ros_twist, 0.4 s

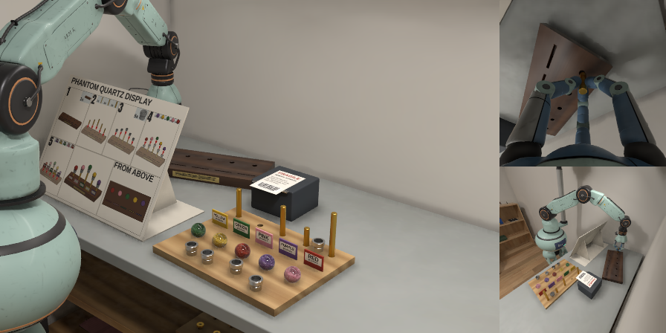R 584 230 76, 0 0 -100, 94 33 0, 6, tips 0 -11 146, 9 7 145, -9 6 145. Base. Camera -584 -999 683, 72 58 -38, 63 -78 1

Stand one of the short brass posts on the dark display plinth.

twist: {linear: {x: 0.004, y: -0.006, z: -0.018}, angular: {x: 0.00, y: 0.00, z: 0.00}}
gripper: {position: 0.000}
thumb: {thumb_x: 0.000, thumb_y: -0.003, thumb_z: 0.001}
index: {index_x: 0.003, index_y: 0.002, index_z: 0.000}
middle: {middle_x: -0.003, middle_y: 0.003, middle_z: 0.002}
cmd_vel: {linear: {x: 0.000, y: 0.000}, angular: {z: 0.000}}
